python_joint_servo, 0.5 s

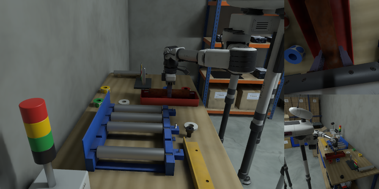R joints -73 96 93 136 87 83 -56, 570 30 51, -1 -1 -100, 11 99 -1, 39. Torso joints 646. Base. Camera 773 1018 500, -5 -91 -42, -100 5 1
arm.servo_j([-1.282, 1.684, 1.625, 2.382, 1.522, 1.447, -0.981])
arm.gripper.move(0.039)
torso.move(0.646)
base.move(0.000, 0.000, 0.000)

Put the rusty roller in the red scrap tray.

arm.servo_j([-1.269, 1.651, 1.712, 2.375, 1.607, 1.411, -0.983])
arm.gripper.move(0.053)
